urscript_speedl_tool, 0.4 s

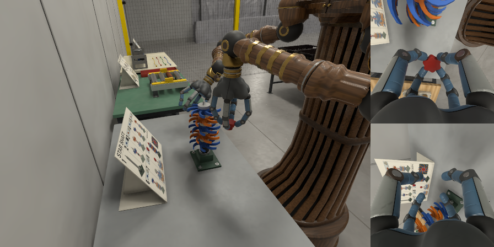R -16 469 1042, -65 71 -27, 74 50 -45, 69, tips 0 -44 179, 45 0 179, 0 45 178, -45 0 178. L 151 377 693, 0 100 0, 40 0 92, 41, tips 0 30 178, 31 0 178, 1 -31 178, -30 -1 178. Base. Camera 669, -3 48 88, 100 6 0

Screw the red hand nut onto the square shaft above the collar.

speedl(in_tool([0.001, -0.001, 0.001, 0.00, 0.00, 0.00]), a=5) # right
rq_move(164) # right
set_thumb([0.000, 0.000, 0.000]) # right
set_index([0.000, 0.000, 0.000]) # right
set_middle([0.000, 0.000, 0.000]) # right
set_ring([0.000, 0.000, 0.000]) # right
speedl(in_tool([0.185, 0.107, -0.163, 0.00, 0.00, -0.71]), a=5) # left
rq_move(220) # left
set_thumb([0.000, 0.000, 0.000]) # left
set_index([0.000, -0.004, 0.001]) # left
set_middle([-0.003, 0.000, 0.000]) # left
set_ring([0.000, 0.000, 0.000]) # left
set_base([0.000, 0.000, 0.000])
